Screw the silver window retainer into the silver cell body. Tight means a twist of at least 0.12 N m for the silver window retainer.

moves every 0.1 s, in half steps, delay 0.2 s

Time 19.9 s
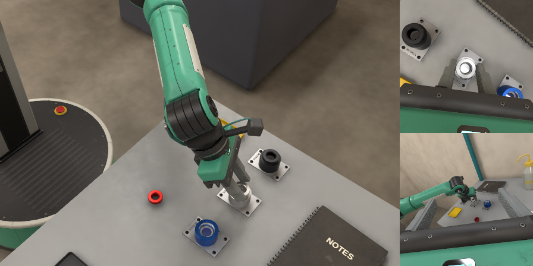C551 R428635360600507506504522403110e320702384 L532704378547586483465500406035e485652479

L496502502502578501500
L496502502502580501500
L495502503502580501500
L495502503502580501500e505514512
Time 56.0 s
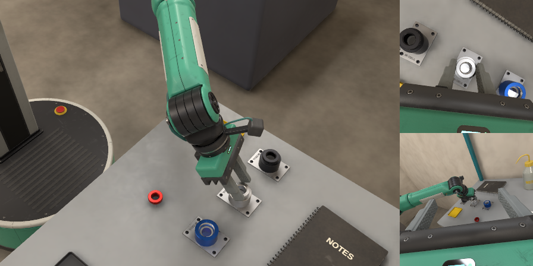C551 R428635360600507506504522403110e320702384 L532704378546586480460500408035e487647479

L496502502502580501500
L495502503502580501500
L495502503502582501500
L495500503500578500500
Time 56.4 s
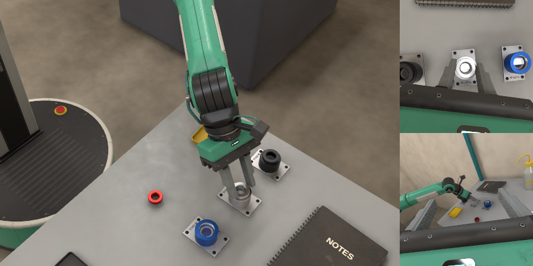C551 R428635360600507506504522403110e320702384 L531704377523587456412500453035e498650493

L495500503500576500500
L495500503500568500500
L496500505500554500500
L496500505501538498500
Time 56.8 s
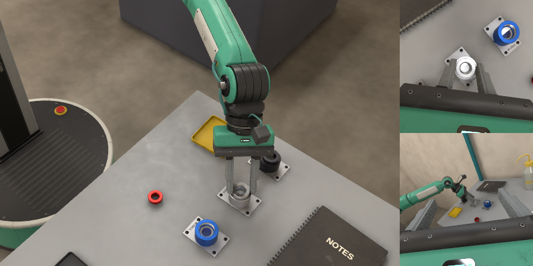C551 R428635360600507506504522403110e320702384 L531704377499587450400500502035e497652493

L496498505501520498500
L496498505500508500500
hold
hold
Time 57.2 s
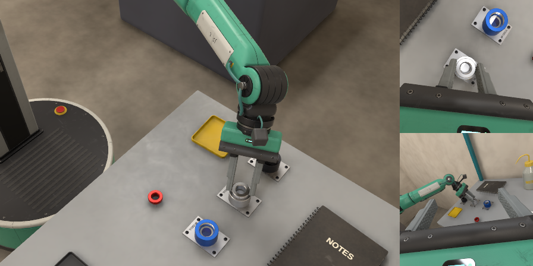C551 R428635360600507506504522403110e320702384 L530704377487587452403500526035e493650486

L499500504500484500513
L500500503500466500500
L500500503500450500500
L502498504498438499500
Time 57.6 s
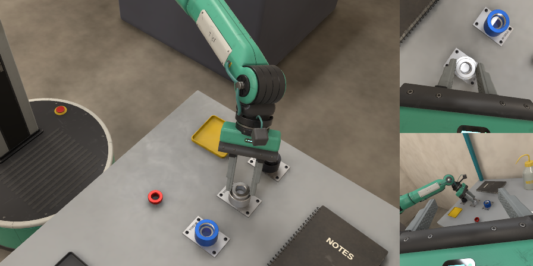C551 R428635360600507506504522403110e320702384 L530704377491587451402500518046e494651487

L502496504498430499500e510502516
L502496504500424500500
L502498504499420502500
L502498504498420499500
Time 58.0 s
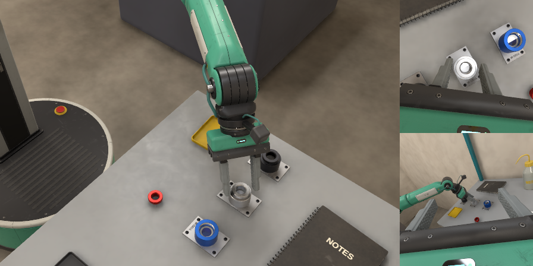C551 R428635360600507506504522403110e320702384 L531704377519587454407500463048e498651493

L503498505498418499500
L503494505498420499500
L500496506498426499500
L499496507500432500500
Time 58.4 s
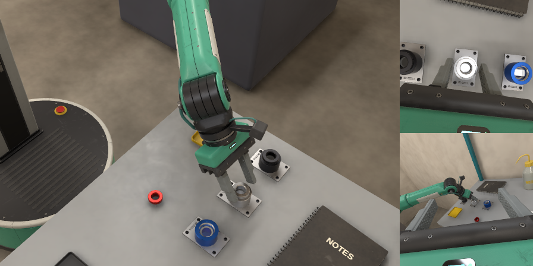C551 R428635360600507506504522403110e320702384 L532704378542587472445500416048e492648485

L499496507500446500500
L499496504500460500500
L500496506500478500500
L498496506
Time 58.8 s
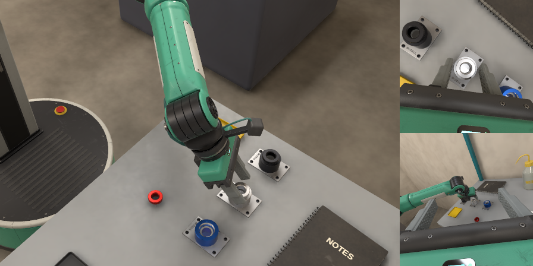C551 R428635360600507506504522403110e320702384 L532705378549587492484500401048e479646472

hold
hold
L497498503500516500482
L497498503500532500500
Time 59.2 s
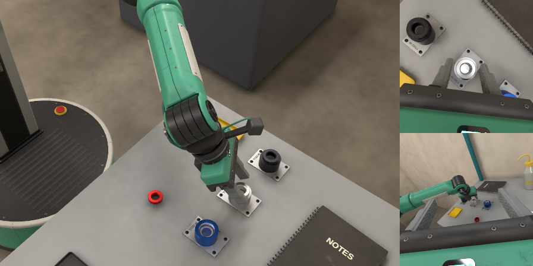C551 R428635360600507506504522403110e320702384 L532705378549587494487500401048e478646471

L500500506500548500500
L499500502500564500500
L497500503500574500500
L496500502502576501500
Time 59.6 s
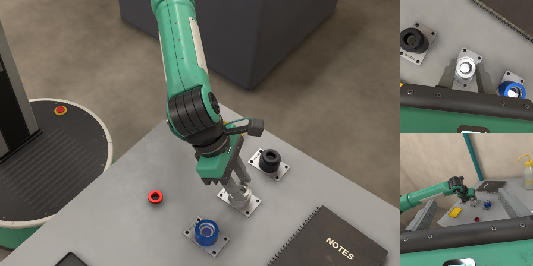C551 R428635360600507506504522403110e320702384 L532704378544586477453500412035e490648482

L496500502502580501500
L496500502502580501500
L495500503502580501500
L495500503500578500500
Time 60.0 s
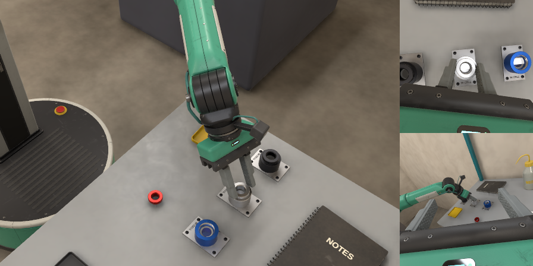C551 R428635360600507506504522403110e320702384 L531704377523587456412500453035e498650493

L495500503500576500500
L495500503500568500500
L497498503500554500500
L497498503500540500500
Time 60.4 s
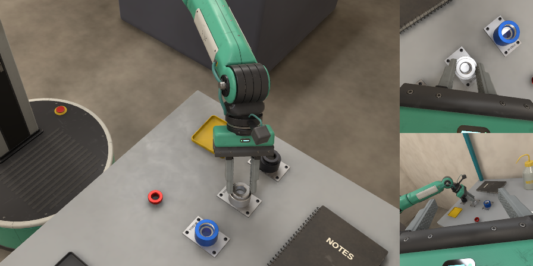C551 R428635360600507506504522403110e320702384 L531704377496587450400500507035e496651491

L497498503500522500500
hold
L499498504
hold
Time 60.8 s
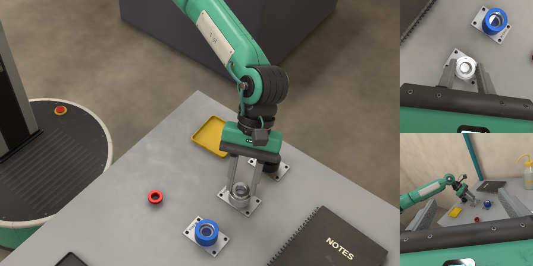C551 R428635360600507506504522403110e320702384 L530704377487587452404500526035e492650485

L499498504498496499513
L499498504498484499500
L499500504500472500500
L499498504500456500500
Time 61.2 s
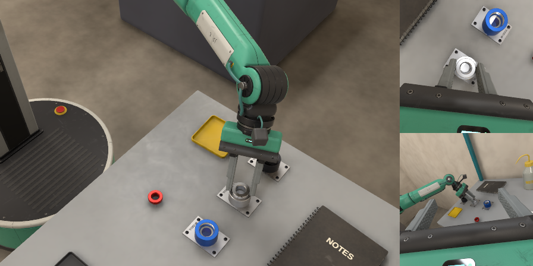C551 R428635360600507506504522403110e320702384 L530704377490587451402500521048e494651488

L502498504500442500500
L502498504498434499500
L502498504498428499500
L502498504500426500500
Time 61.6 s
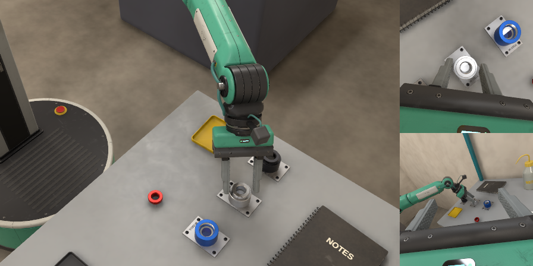C551 R428635360600507506504522403110e320702384 L531704377510587451402501481048e498651494

L502496504500426500500
L502496504498430499500
L500496506498436499500
L502496507498450499500
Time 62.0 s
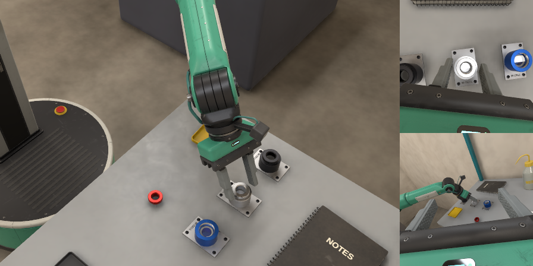C551 R428635360600507506504522403110e320702384 L531705377534587463426500432048e496647489

L500496506500464500500
L500498503500480500500
hold
L499498504
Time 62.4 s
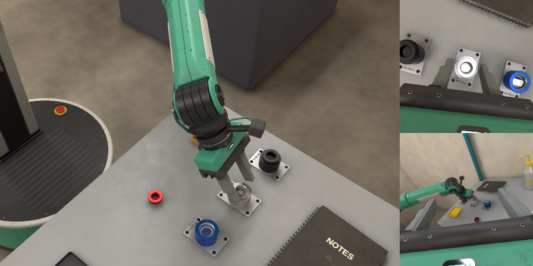C551 R428635360600507506504522403110e320702384 L532704378543587474449500414048e491646484

hold
L499498504500502500478
L497498503500514500500
L499498502500528500500
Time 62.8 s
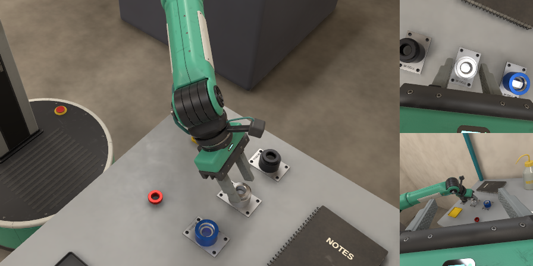C551 R428635360600507506504522403110e320702384 L532704378543587474449500414047e491646484

L499498502499542502500
L497500503502556501500
L497500503502566501500
L496500502500568500500
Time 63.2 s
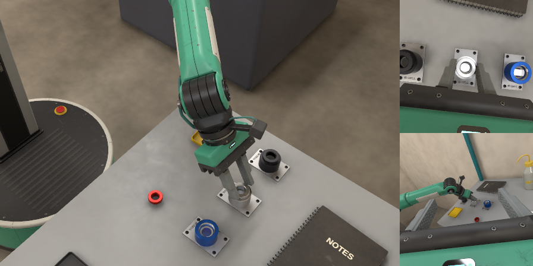C551 R428635360600507506504522403110e320702384 L531704378535587464429500430035e495647488

L496500502500566500500
L496500502500562500500
L496498502500550500500
L496498502500538500500
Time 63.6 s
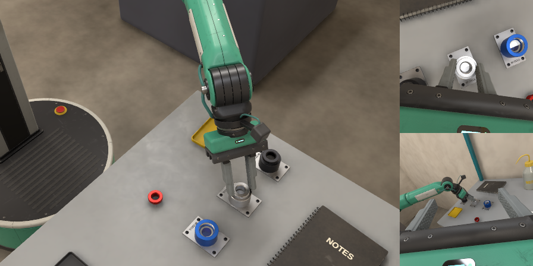C551 R428635360600507506504522403110e320702384 L531704377511587451403500478034e499650494

L497498500500528500500
L497500500498520499500
L497500497498514499500
L498504499500508500500
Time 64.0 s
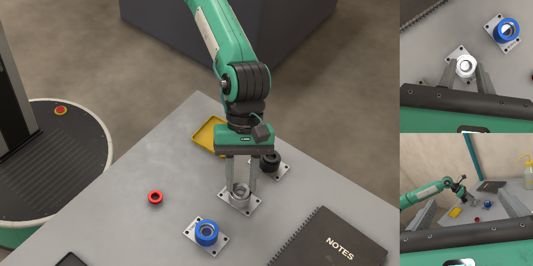C551 R428635361600507506504522403110e320702384 L531704378501587450400500498034e498651493

L498508499500504500500
hold
hold
hold
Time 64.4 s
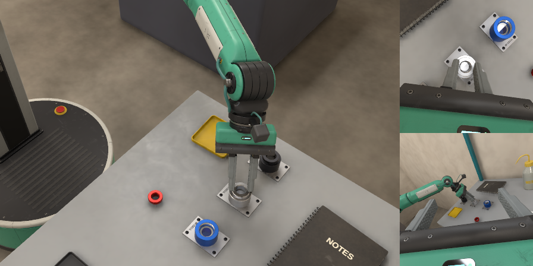C551 R428635360600507506504522403110e320702384 L530703378498587450400500505026e497650492

L500498503500500500500
hold
hold
hold
hold
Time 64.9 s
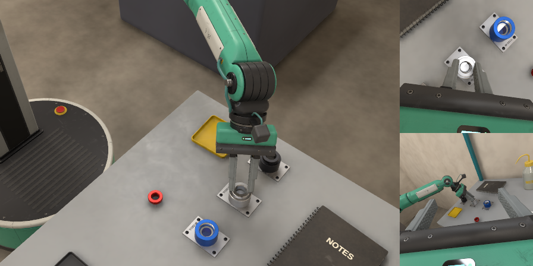C551 R428635360600507506504522403110e320702384 L531703377498587450400500505026e497650492

L499498504500496500521
L499498502500492500500
L499498502500484500500
L499496502498478499500
L500500503498474499500
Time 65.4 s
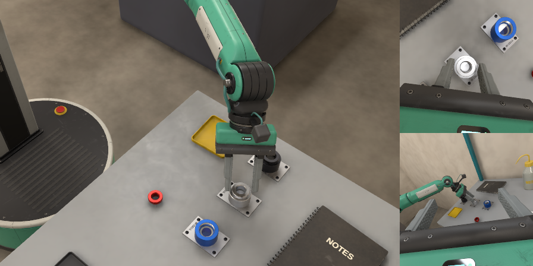C551 R428635360600507506504522403110e320702384 L531703377499587450400500502047e497650492

L502504501500472500500
L502504501500476500500
L499504502500482500500
hold
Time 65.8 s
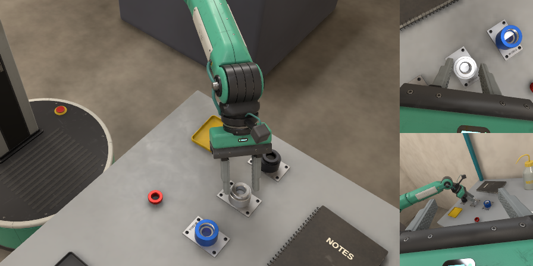C551 R428635360600507506504522403110e320702384 L531704377509587451401500483047e498650493

hold
hold
L500498503
L500498503498500499479
hold
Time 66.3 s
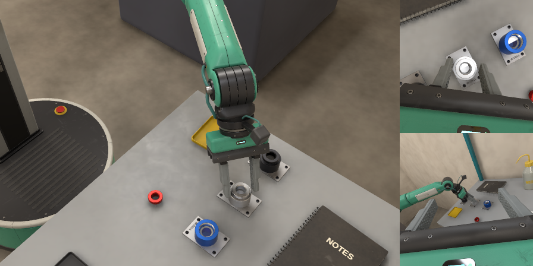C551 R428635360600507506504522403110e320702384 L531705377513587452403500475047e498650493

L502498504
hold
hold
L499498504500504500500
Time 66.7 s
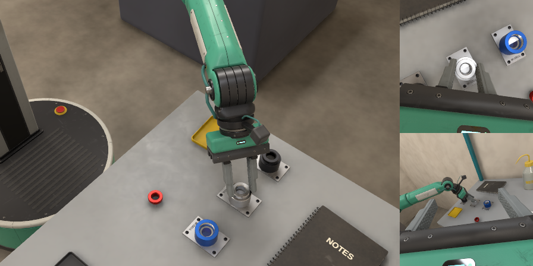C551 R428635360600507506504522403110e320702384 L531705377513586451403501475035e498650493

L499498504500508500500
L499498504500514500500
L499498504500498500500
hold
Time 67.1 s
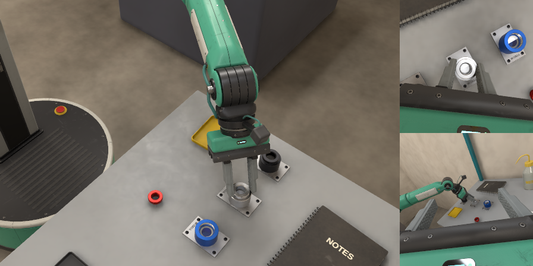C551 R428635360600507506504522403110e320702384 L531705377511586451402500478035e498650493

hold
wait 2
L499498504500502500500
L499498504500506500500
L499498504500510500500
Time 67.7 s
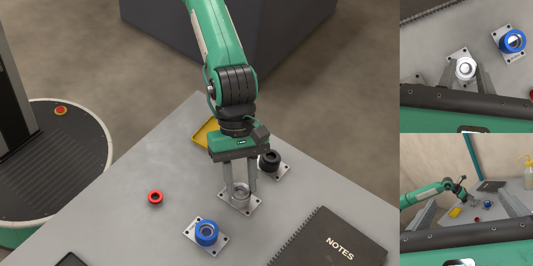C551 R428635360600507506504522403110e320702384 L531705377512586451403500477035e498650494

L497498503500512500500
L499498504500510500500
L499498502500508500500
hold
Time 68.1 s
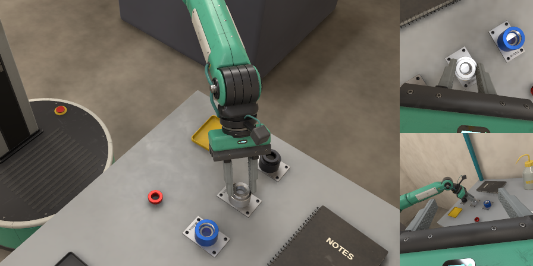C551 R428635360600507506504522403110e320702384 L531705377509586451402500483035e498650493

hold
L500498503498502499535
hold
hold
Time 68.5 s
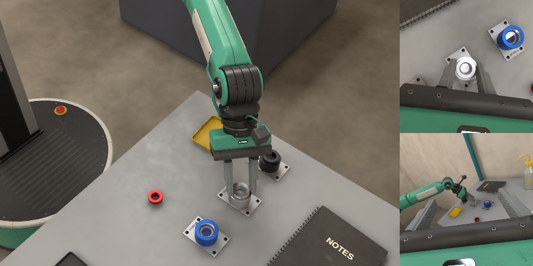C551 R428635360600507506504522403110e320702384 L531705377508587451401500485035e498650493

L497498503500502500500
L497496503
hold
L499492504
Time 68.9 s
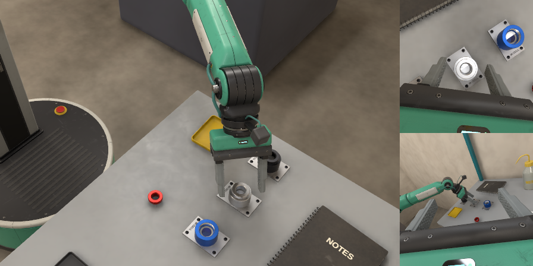C551 R428635360600507506504522403110e320702384 L531705377508586450401501486070e498651493

L496482507
L494468513500500497500
L489452522501498496500
L484440531503498497500
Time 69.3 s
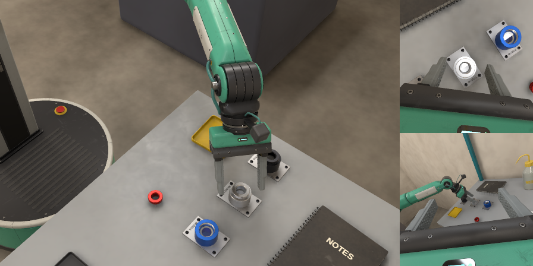C551 R428635360600507506504522403110e320702384 L531702377508586450401501486070e499650494

L480436538501500496500
L476432543502498494500
L472436547502498494500
L469438550504498495500
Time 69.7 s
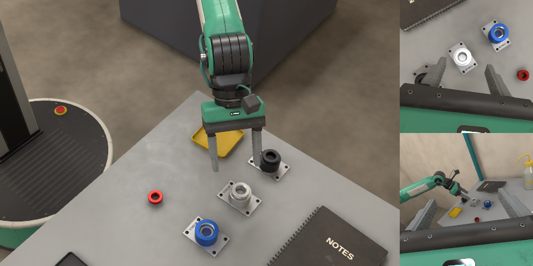C551 R428635360600507506504522403110e320702384 L526688385513587452401506484070e506642504

L469448553504500495500
L469458553503500497500
L473474546501498498500
L480486535501498498500
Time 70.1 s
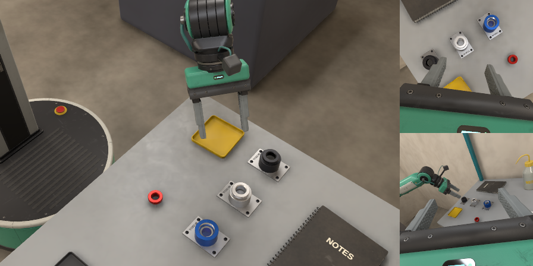C551 R428635360600507506505522403110e320702384 L520677395516587453402510484070e510636512

L489496519
L495498509
hold
hold
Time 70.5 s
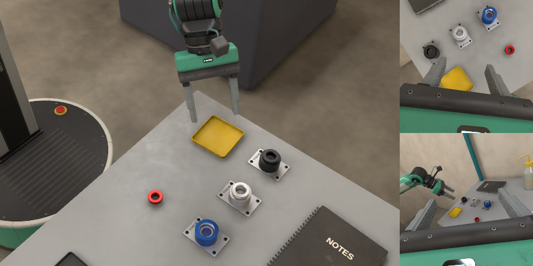C551 R428635360600507506504522403110e320702384 L516675400518587454402511483070e513634519

hold
hold
L502498501
hold
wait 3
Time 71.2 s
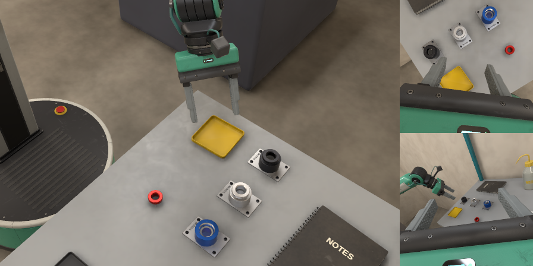C551 R428635360600507506504522403110e320702384 L517675400518587454402511483070e513634518

hold
hold
hold
hold
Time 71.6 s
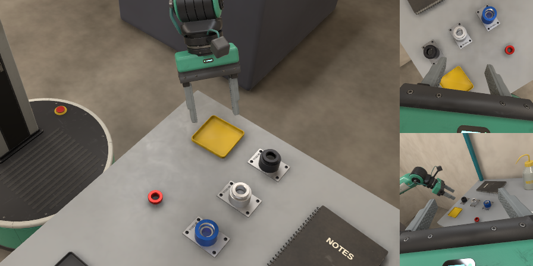C551 R428635360600507506504522403110e320702384 L517675400518587454402511483070e513634518

hold
hold
hold
hold
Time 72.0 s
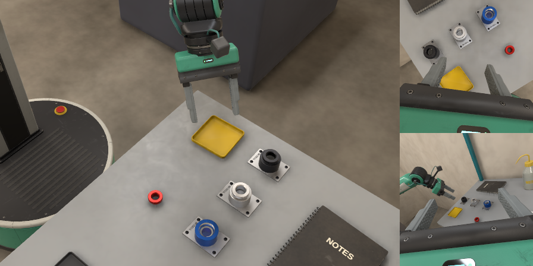C551 R428635360600507506504522403110e320702384 L517675400518587454402511483070e513634518

done
